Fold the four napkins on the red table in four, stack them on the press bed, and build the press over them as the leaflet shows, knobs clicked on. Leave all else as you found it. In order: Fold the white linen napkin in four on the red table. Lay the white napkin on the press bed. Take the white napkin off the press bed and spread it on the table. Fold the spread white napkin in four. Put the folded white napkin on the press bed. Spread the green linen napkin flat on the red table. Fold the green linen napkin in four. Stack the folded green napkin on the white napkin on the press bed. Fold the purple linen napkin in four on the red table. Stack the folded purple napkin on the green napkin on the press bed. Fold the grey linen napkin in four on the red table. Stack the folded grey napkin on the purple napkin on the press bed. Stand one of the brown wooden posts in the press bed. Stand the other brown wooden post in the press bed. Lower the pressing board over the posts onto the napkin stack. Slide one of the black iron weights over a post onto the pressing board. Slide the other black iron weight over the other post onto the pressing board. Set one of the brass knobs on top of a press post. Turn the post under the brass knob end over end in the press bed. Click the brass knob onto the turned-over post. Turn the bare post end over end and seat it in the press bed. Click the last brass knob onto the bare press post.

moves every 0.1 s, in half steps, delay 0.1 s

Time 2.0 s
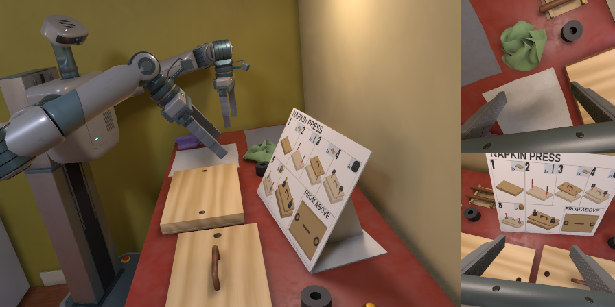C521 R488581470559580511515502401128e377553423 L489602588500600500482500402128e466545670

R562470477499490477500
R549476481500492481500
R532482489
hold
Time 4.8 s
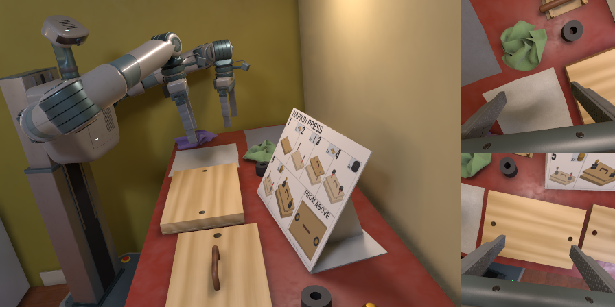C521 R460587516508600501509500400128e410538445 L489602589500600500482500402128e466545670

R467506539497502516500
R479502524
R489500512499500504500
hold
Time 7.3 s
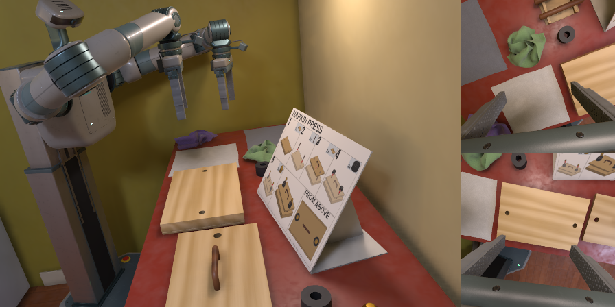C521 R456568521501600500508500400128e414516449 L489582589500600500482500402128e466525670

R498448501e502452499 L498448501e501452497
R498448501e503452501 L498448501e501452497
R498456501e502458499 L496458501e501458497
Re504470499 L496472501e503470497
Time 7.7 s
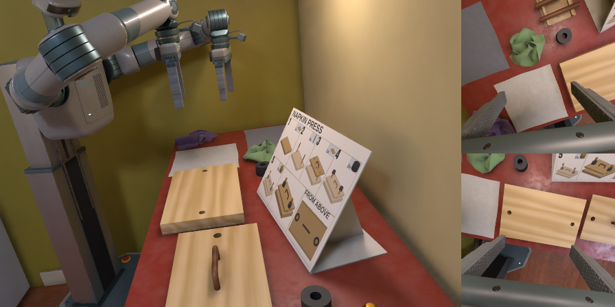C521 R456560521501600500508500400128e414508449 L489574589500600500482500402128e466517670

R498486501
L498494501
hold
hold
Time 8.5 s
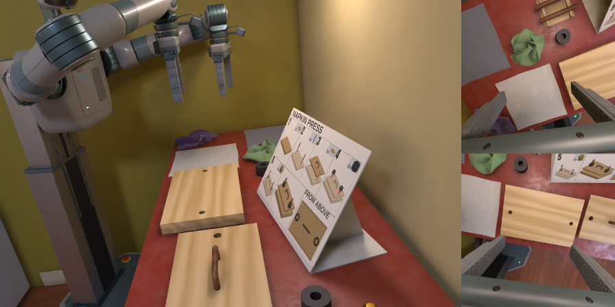C521 R456557521501600500508499400128e414506449 L489572589500600500482500402128e466515670

B503478525
B505468536
R497500492 B507459547
B509451556
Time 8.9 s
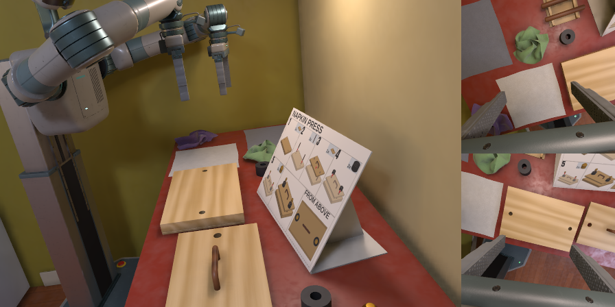C521 R461557521501600499518499402128e427506445 L488572592500600500492500400128e457515670

B511444565
B512440571
B512436576
B513434578
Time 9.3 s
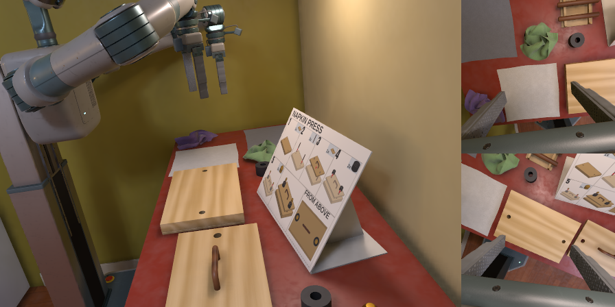C521 R473557522501600500538500407128e456506441 L485572597500600500513500401128e438515667

B514432579
B514433578
B512436576
B511440571
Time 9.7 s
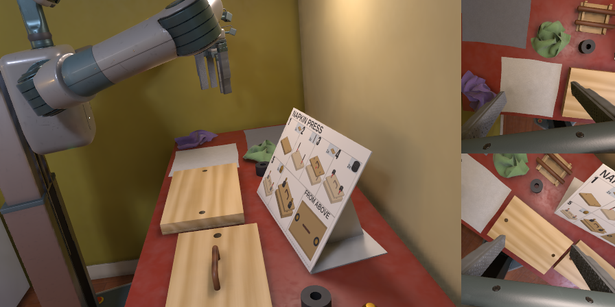C521 R486558526501600500558500419128e488506444 L480572602500600500535500406128e418515660

B510445564
B509452556
B507461547
B505470536
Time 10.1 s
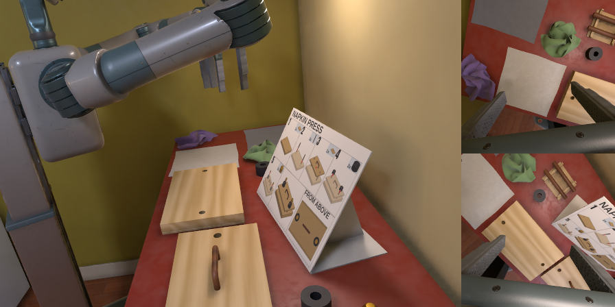C521 R495558531500600500571500430128e510506451 L476571605500600500551500414128e405515652

B503479525
B501489513
hold
hold
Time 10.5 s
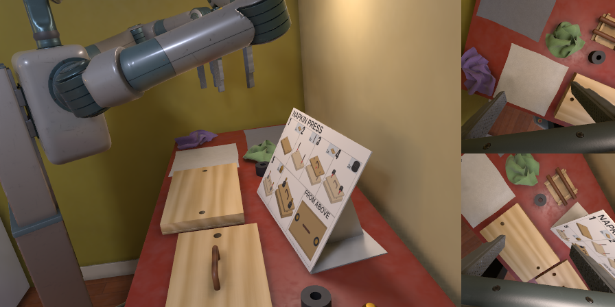C521 R497558533501600500575500433128e516506453 L474572606500600500555500416128e401515649

hold
hold
hold
hold
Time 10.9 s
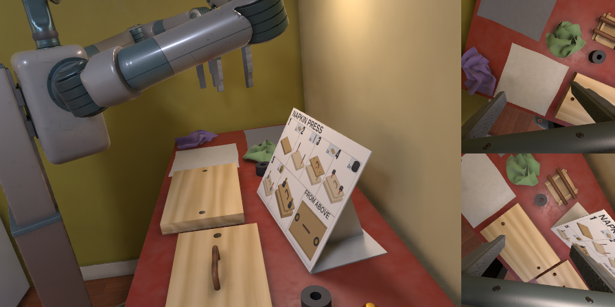C521 R497557534501600500574500433128e516506453 L474572606500600500555500416128e401515649

hold
hold
R496500501500500500496 L496500501500498500496
R494510515500496500500 L499508509500494500500
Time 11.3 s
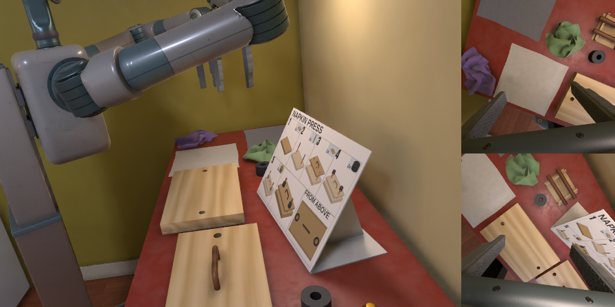C521 R497557534501600500574500433128e516506453 L474572606500600500555500416124e401515649

R490522531500490500488 L503518520500488500492
R483538550500484500500 L505532534500478500500
R479552567500478500480 L507544544500472500492
R479560573500476500500 L508552548500466500500
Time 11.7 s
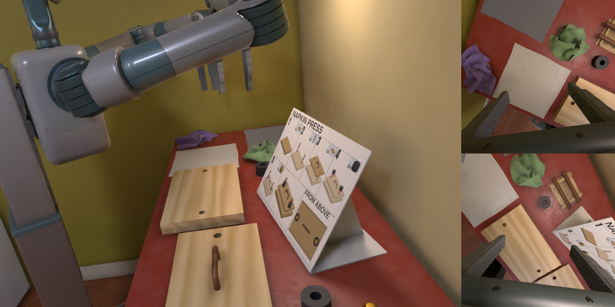C521 R495563540500600500579500439123e517509460 L475576610499600500563500422108e400517650

R477566574500474500477 L508556548500466500492
R478568571500474500500 L507556546501466497500
R479570567502474499492e498538568 L507558544502466499492
R479570562502474499500 L508556542501466497500
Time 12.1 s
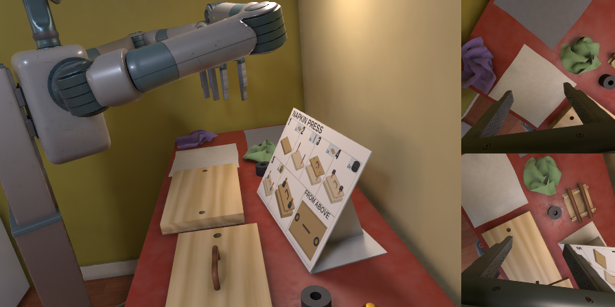C521 R492574553500600499587500452092e517515473 L477586618500600500577500436092e398523652

R480570560502474499492 L507558540500464500492
R482574557502474499500 L507560538500464500500
R483574555502474499492 L508562535500464500492
R483576550500474500500 L507564533502466499500e501532502
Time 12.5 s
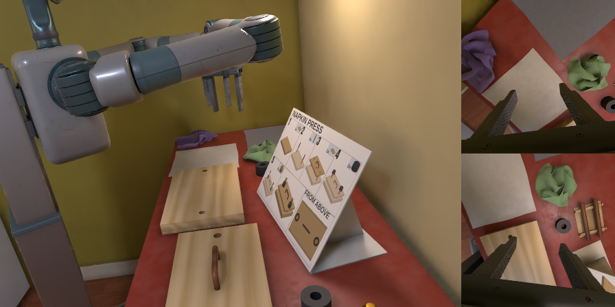C521 R489587563500600500594500465076e516522483 L478596625499600500588500453076e398529653

R486578545500476500492 L507562532501466497492e500530500
R487578541500476500500e493538534 L506562530501466497500e502530499
R485580537502474499492e490554539 L504564530502466499492
R488578534502474499500e489552536 L505564528500466500500e505524496
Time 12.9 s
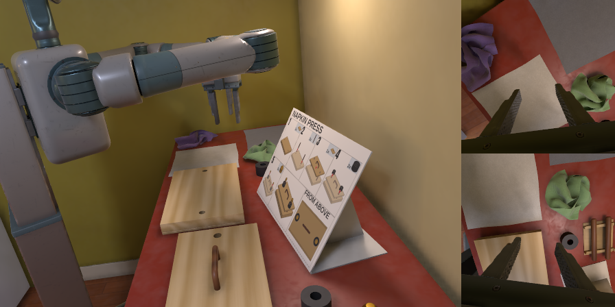C521 R487600570500600499598500479060e514529490 L479607631500600500596500472060e397533653

R487582530502474499494 L507566525500466500494e507538496
R490584527502478499500 L505566521502470499500
R490586525502482499494e488554525 L505568520502474499494
R491584522500484500500 L504566518502480499500
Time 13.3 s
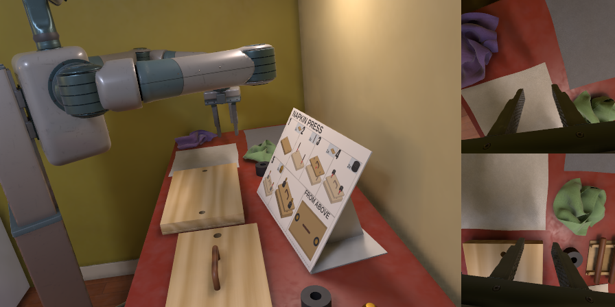C521 R485614575500600500600500492048e512539495 L480618635500600500599500489048e398539652

R491588518500486500495 L504570518499482498495
R492588513500486500500 L501572515500484500500
R495580510502488499497 L502564512500484500497
R496564508502490499500 L503550508502486499500
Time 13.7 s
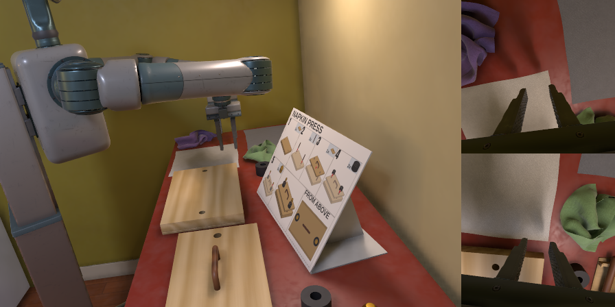C521 R484628578500600499600500501040e510547499 L481630638499600500600501499040e399545651

R498550505502492499500 L501538504501490497500
R496528501 L501520502
R497514499
L500500500
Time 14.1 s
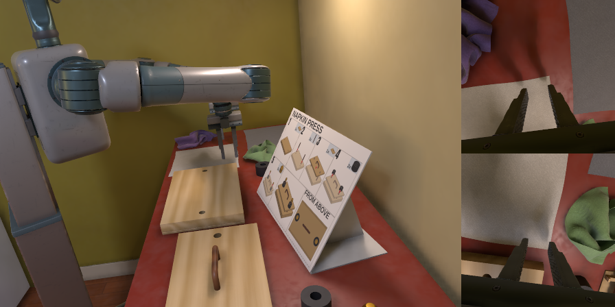C521 R483635579500600500600500504040e509551500 L481635639500600500600500504040e399548651

L499498498
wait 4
R499496496 L499494496
hold
hold
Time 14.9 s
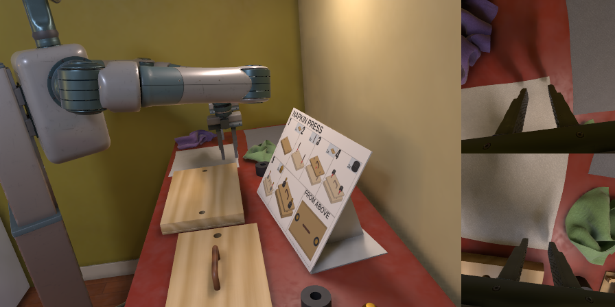C521 R483635579500600500600500504040e509551500 L481635639500600500600500504040e399548651

hold
hold
R501512497 L499512496501498502500
R501524497 L499526496
R501536497 L501538496
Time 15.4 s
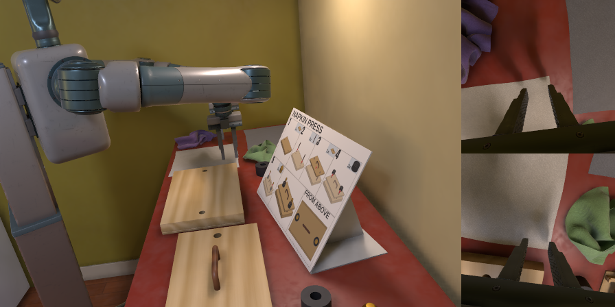C521 R484636579500600500600500504040e509552500 L481636639500600500600500504040e399549650

R501538497 L501538497
R499528498 L499528498
R499514498
hold
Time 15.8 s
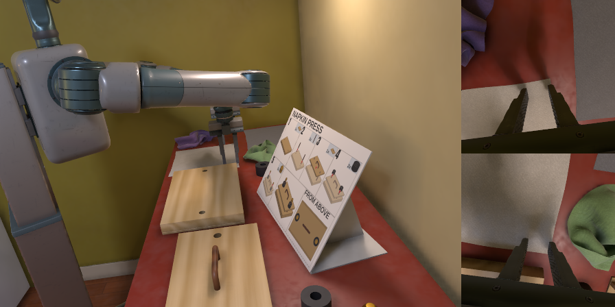C521 R484642579500600500600500504040e508555500 L482642639499600500600501505040e400552649

hold
L499498496
R499502498 L499500498
R499504498 L499504498
R499506498 L499506498
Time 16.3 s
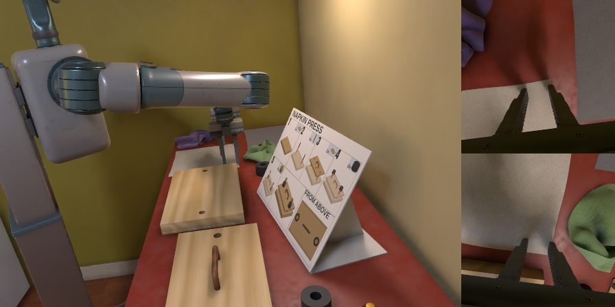C521 R484642579500600500600500504040e508555500 L482642639500600500600500505040e400552649

R499506498 L499506496
R499506496 L499506496
L499506498
L499506498
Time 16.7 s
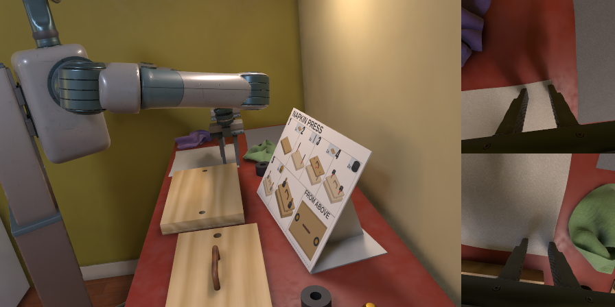C521 R484644579500600500600500504040e508556500 L482644639500600500600500505040e400553649

R499500498500500500495 L499506498500500500494
R497502499 L495506498
R496504499500500500495 L493504498500500500495
R493506498 L491504499
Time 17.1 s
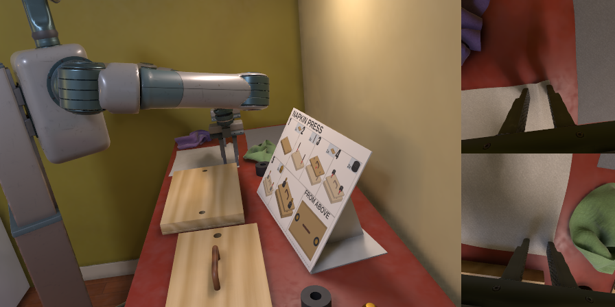C521 R484644579500600500600500504030e508556500 L482644638500600500600500504029e400553649

R491506499500500500494 L489504499499500503495
R489504498 L489504498
R489504498501498502495 L489504498501500502495
R489504498 L489504498500500500500
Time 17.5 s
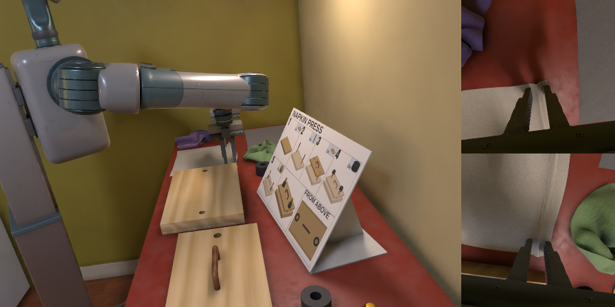C521 R483644579500600500600500504019e508556500 L481644638500600500600500504019e399553649

R490504497500500500495 L489504498500500500495
R489504498500500500500 L487504498
R489504498500500500493 L487504498501500502493
R486504496500500500493 L485504499501500502493
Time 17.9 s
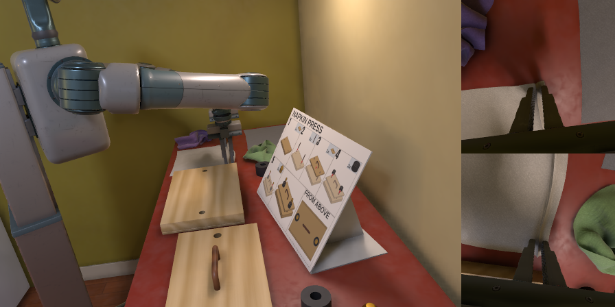C521 R482644579500600500600500504004e507556501 L479644638500600500600500504005e398553650

R484504497500500500495 L485504499501500502495
R486504496 L485504499
hold
hold
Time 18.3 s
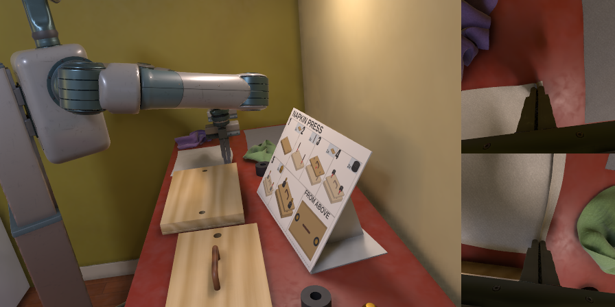C521 R480644579501600500600499504002e507556501 L478644638500600500600500504002e397553651

hold
hold
R495494498 L495494498499500498500
R493482498499500496500 L491484499501500496500
R489466498499500492500 L487468500499500492500
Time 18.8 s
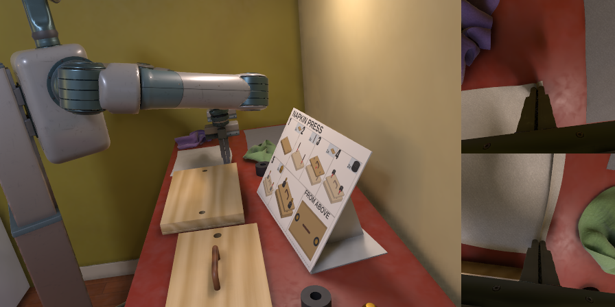C521 R479644579500600500600500504002e507556501 L477644638500600500600500504002e395553652

R485452499501500489500 L485452499500500487500
R480448496502498487500 L478446499499500485500
R478448497500498487500 L476448498499500485500
R473452496499500485500 L472450497499500485500
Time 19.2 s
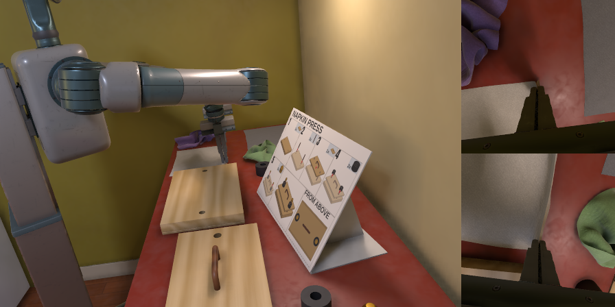C521 R477637579506600501600494504002e507551504 L475637639507600500600493504002e387550656

R470454498499500484500 L469454496500500483500
R463458496500500483500 L463456496500500483500
R458460495500500481500 L459460497500500483500
R456466494500500481500 L454466497500500483500
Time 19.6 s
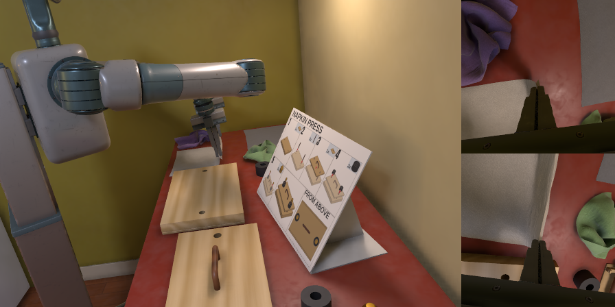C521 R472629579516599500599484505002e505545509 L469630638516599500599484504002e376547660

R454472497500500481500 L454472497500500483500
R454478497500500483500 L452478495500500483500
R452480495500500483500 L450480496500500481500
R449484494502500480500 L448482497500500481500e415496512
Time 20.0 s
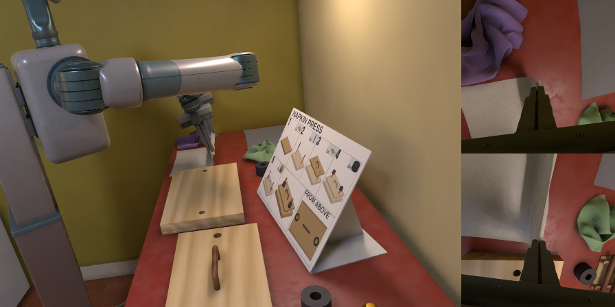C521 R464625579526597501597474505002e501542517 L462625638526597501596474504002e362547663

R447486495502500480500 L448486497500500481500e415492510
R448492497502500480500 L448490497502500480500e415498506
R448494497500500481500 L448496497502500480500e416504501
R450502496500500481500 L450502496502500480500e417504499
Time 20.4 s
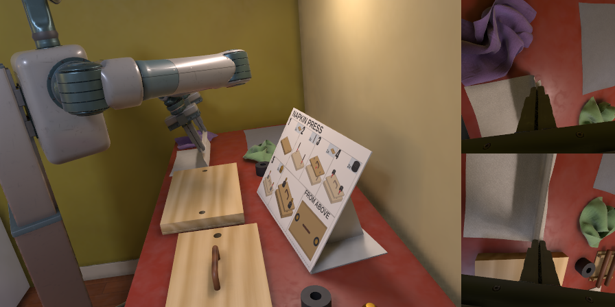C521 R456623578536593502593464504002e494542526 L453623638537593501593463504002e348546665

R450508496500500481500e445494561 L450508496500500481500e420504496
R454514495500500483500e441482563 L454512495500500483500e426508494
R458514495500500483500e445486555 L458514495501500485500
R465514495500500487500e454494543 L467514497500500487500
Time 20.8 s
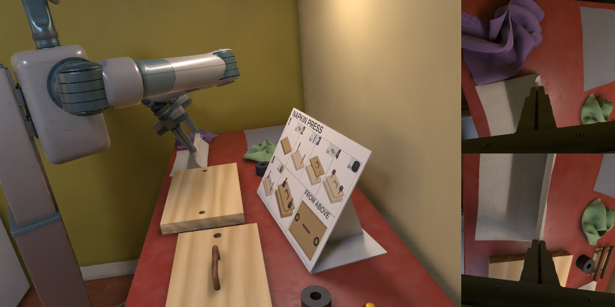C521 R448625578546589502589454504002e485540536 L445625638546589502589454504002e335547664

R473512496501500491500e462504532 L473512496501500489500
Re479508518
R493502498501500497500 L492502496
hold
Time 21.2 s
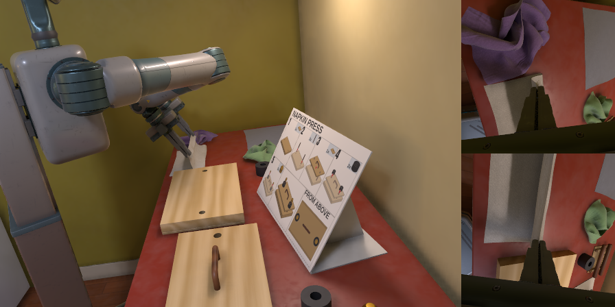C521 R444627578550586502586450504002e480540540 L441627638551586502586449504002e329547663

hold
hold
hold
Re501514497
Re506530492
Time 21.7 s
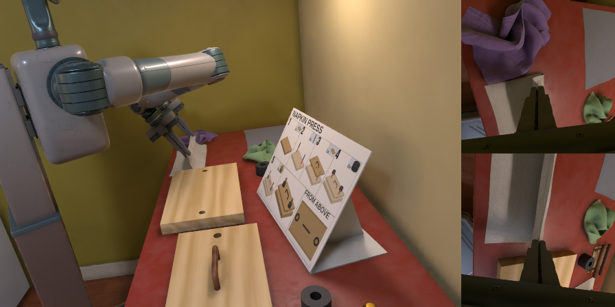C521 R444627578551586502586449504002e480540540 L441627638551586502586449504002e329547663

R501500496e506550487
Re507554485
R496502495501500496500e499550492 L495500498501500497500
R490506497e485534505 L489506498501500496500
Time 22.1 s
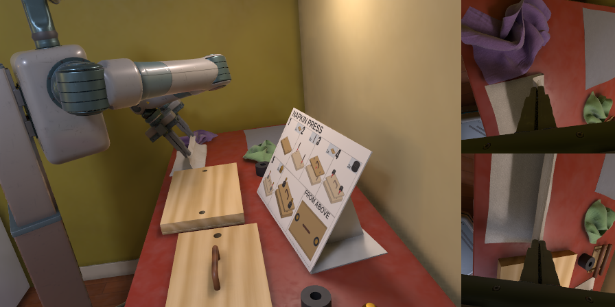C521 R444627578550586502586450504002e482548538 L441627638551586502586449504002e329547663

R482514498501500491500 L482512498500500494500
R476518498501500489500 L476518498501500491500
R472522497501500489500 L474520498501500489500
R472524497501500489500 L472522497502500489500
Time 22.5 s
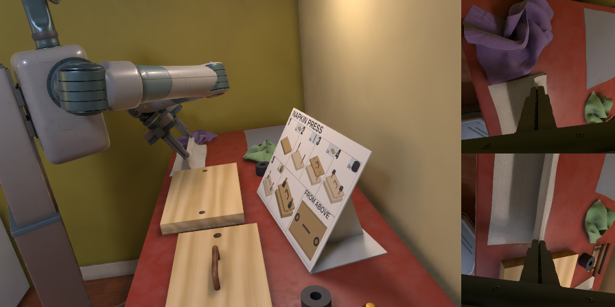C521 R441630578554584502584446504002e477552541 L438630638554584502584446504002e324548662

R473526496502500489500 L474524498502500489500
R475528496502502489500 L476526498501500489500
R475528496501500489500 L476528498501500489500
R476528498501500491500 L478528499501500491500
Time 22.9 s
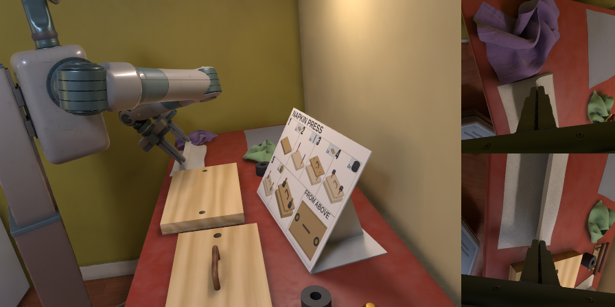C521 R437634578560580503580440503002e470556545 L434634638560580502580440504002e318550660

R478528497499500492500 L479528501501500491500
R478526497500500494500 L481526500
R484522497500500494500 L485522499500500494500
R487518498 L489516499
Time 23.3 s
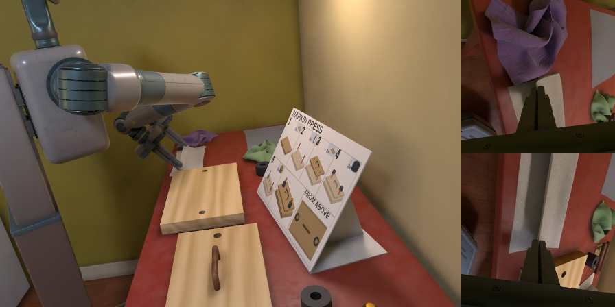C521 R433639578563577502577437503002e464559548 L431639638563578502578437503002e315551659

L491510499
hold
R499500496
hold
